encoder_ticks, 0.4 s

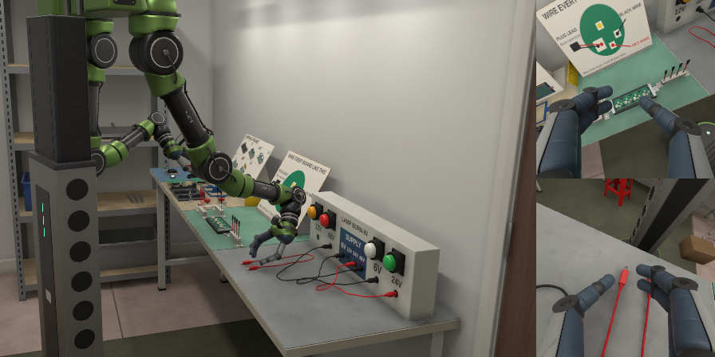R joints 5 22 50 -33 -104 -122, 405 -293 44, -75 17 -64, -6 95 32, 29, tips 0 -24 146, 12 23 147, -12 23 147. L joints 17 -13 127 49 -111 27, 460 179 250, 69 -32 -65, -63 -70 -32, 35, tips 0 27 146, 12 -26 146, -12 -26 146. Torso joints 726. Base. Camera -643 -1603 692, 62 75 -22, 78 -63 3
2105,2298,2615,1675,864,657,29,0,-24,146,12,23,147,-12,23,147,2237,1899,3492,2608,786,2351,35,0,27,146,12,-26,146,-12,-26,146,726,0,0,2048

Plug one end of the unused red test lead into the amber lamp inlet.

2111,2305,2555,1687,901,693,18,0,-18,144,12,17,146,-12,19,146,2237,1898,3492,2608,786,2351,35,0,27,145,12,-26,146,-12,-26,146,726,0,0,2048
